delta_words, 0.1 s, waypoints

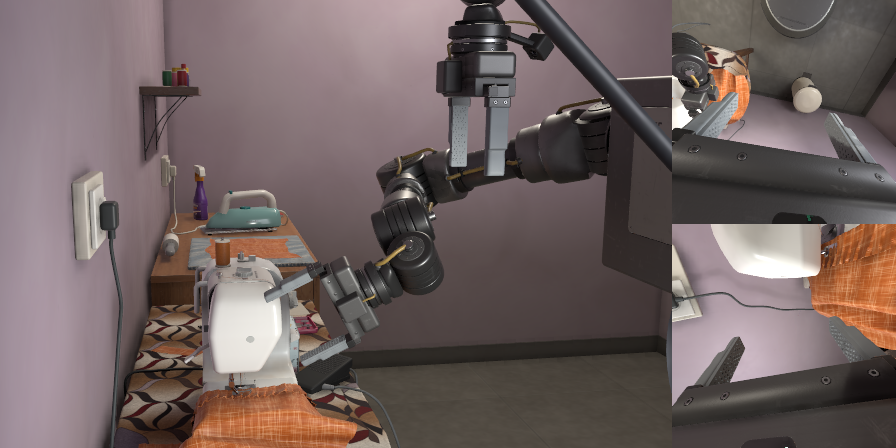R -66 331 1061, -89 45 -6, 44 88 19, 108. L 162 68 863, 0 100 0, 17 0 -99, 110. Camera 1293, 0 16 99, 100 0 0

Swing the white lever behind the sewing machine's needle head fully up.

R left 8 down 2 near 6 tipnear 1 cw 2 tipleft 1 L left 1 tipaway 0
